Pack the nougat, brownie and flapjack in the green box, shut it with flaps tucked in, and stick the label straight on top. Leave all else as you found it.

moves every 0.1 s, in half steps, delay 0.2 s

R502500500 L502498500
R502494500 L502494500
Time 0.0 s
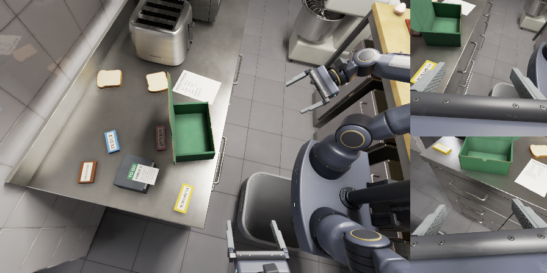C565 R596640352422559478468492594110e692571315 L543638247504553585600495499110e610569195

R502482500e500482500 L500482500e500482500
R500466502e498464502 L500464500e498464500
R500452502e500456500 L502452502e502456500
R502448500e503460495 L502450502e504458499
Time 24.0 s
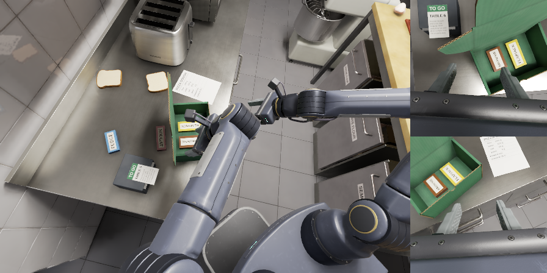C565 R552648343444574536554500584058e652570302 L502638304459589519541499591074e493573227

L406470452503548493500
L400498475503548495500
L396522496504548499500e448550450
L404550521504546501500
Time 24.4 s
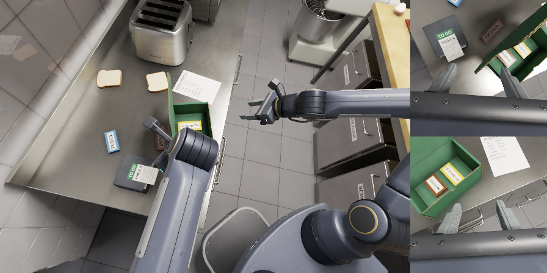C565 R551648343444574536554500584058e652570302 L484629293474591533570494571074e484568199

L424570542507544503500
L450584560505540505500
L472592568505536507500
L491592577506534509500
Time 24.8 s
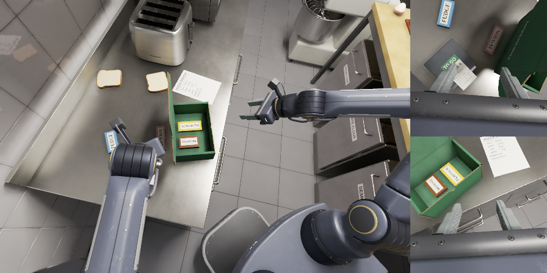C565 R551648343444574536554500584058e652570302 L465641299486589543589493544074e473581195

L504590579504532509500
L516586576503530508500
L521578571503526508500
L520560555503520508500
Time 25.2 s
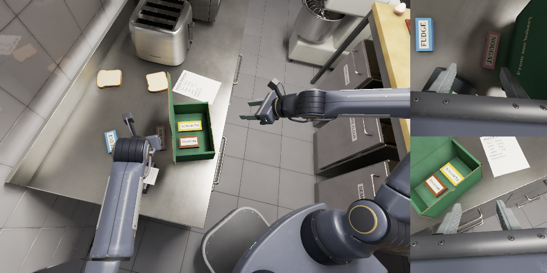C565 R551648343444574536554500584058e652570302 L463661315493588548598497521074e468599207

L517540538501514506500
L511518518
hold
L502498498502500500500
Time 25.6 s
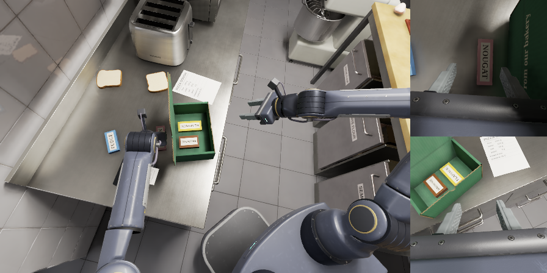C565 R551648343444574536554500584058e652570302 L466673326496587549600500507074e469610219

hold
hold
hold
hold
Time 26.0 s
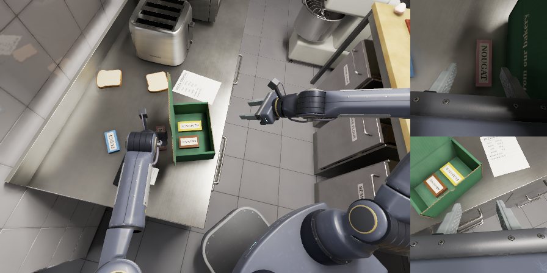C565 R551648343444574536554500584058e653570302 L466673326496586550600500507074e469610219

L502498500
hold
hold
L502498498
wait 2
L501514506
L499532516
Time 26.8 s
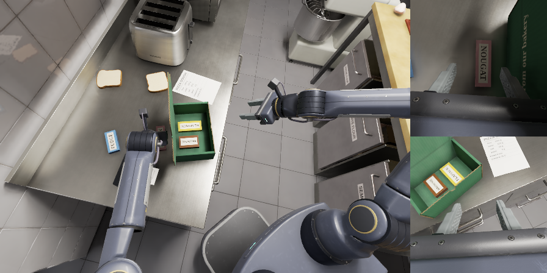C565 R551648343444574536554500584058e652570302 L467673326496586550600500507074e469610219

L499550527
L499556531500500500497
L501552528
L500542522
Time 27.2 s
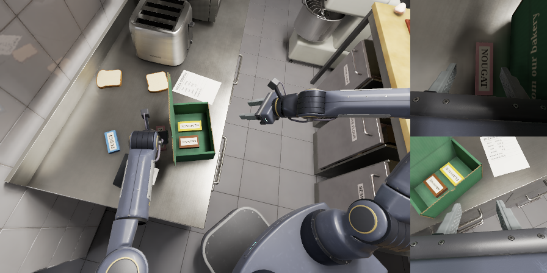C565 R551648343444574536554500584058e652570302 L466681331496587550600500507074e470615223

L499530516
L500522512500500500497
L501512506
hold
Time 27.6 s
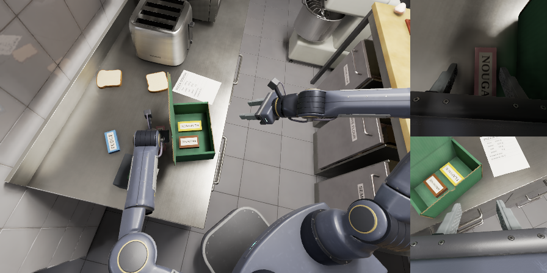C565 R551648343444574536554500584058e652570302 L466690336497587550600500507068e473623230

hold
L499496496500500502497
hold
L500498498500500500497
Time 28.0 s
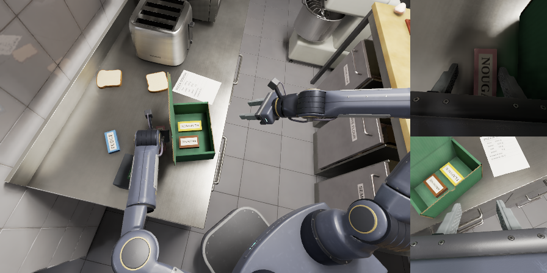C565 R551648343444574536554500584058e653570302 L466691336496587550600500507065e473623230

hold
L502498498500500500497
L502498498
L500498498500500500497
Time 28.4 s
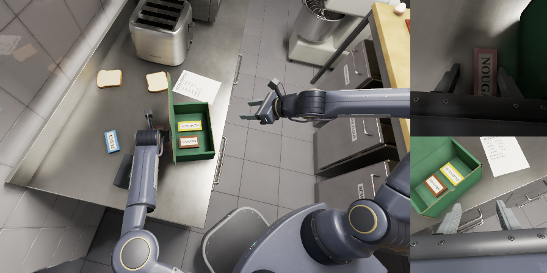C565 R551648343444574536554500584058e653570302 L466691336496587550600500507059e473623230

hold
L502498498502500500497
hold
L500498498500500500497
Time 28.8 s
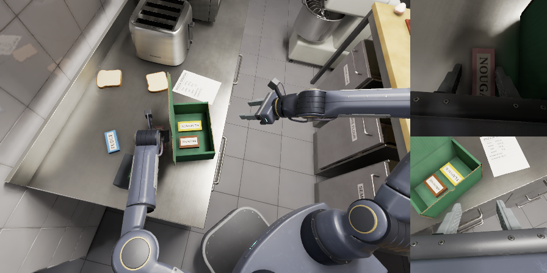C565 R551648343444574536554500584058e652570302 L466691336496587550600500507053e473623230

hold
L502498498500500500497
hold
L500498498500500500497
